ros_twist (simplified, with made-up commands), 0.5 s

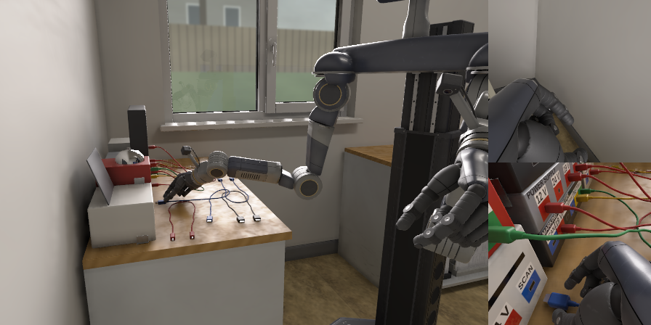R 460 -602 787, 68 -28 -68, -38 -92 0, 15, tips 15 25 124, 15 68 126, 6 43 74, -10 41 66, -21 39 59. L 526 265 995, 56 -47 -68, -65 -76 -1, 18, tips 15 -24 124, 15 -71 125, 6 -43 74, -10 -40 66, -21 -39 60. Base. Camera 934 437 1175, -60 -76 -23, -79 62 0

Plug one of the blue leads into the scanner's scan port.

right_twist: {linear: {x: 0.002, y: -0.007, z: -0.027}, angular: {x: 0.00, y: 0.00, z: 0.00}}
right_gripper: {position: 0.000}
right_thumb: {thumb_x: 0.000, thumb_y: 0.013, thumb_z: 0.000}
right_index: {index_x: 0.003, index_y: -0.020, index_z: 0.000}
right_middle: {middle_x: 0.000, middle_y: 0.000, middle_z: 0.000}
right_ring: {ring_x: 0.000, ring_y: 0.000, ring_z: 0.000}
right_little: {little_x: 0.000, little_y: 0.000, little_z: 0.000}
left_twist: {linear: {x: 0.000, y: 0.000, z: 0.000}, angular: {x: 0.00, y: 0.00, z: 0.00}}
left_gripper: {position: 0.019}
left_thumb: {thumb_x: 0.000, thumb_y: 0.000, thumb_z: 0.000}
left_index: {index_x: 0.000, index_y: 0.000, index_z: 0.000}
left_middle: {middle_x: 0.000, middle_y: 0.000, middle_z: 0.000}
left_ring: {ring_x: 0.000, ring_y: 0.000, ring_z: 0.000}
left_little: {little_x: 0.000, little_y: 0.000, little_z: 0.000}
cmd_vel: {linear: {x: 0.000, y: 0.000}, angular: {z: 0.000}}
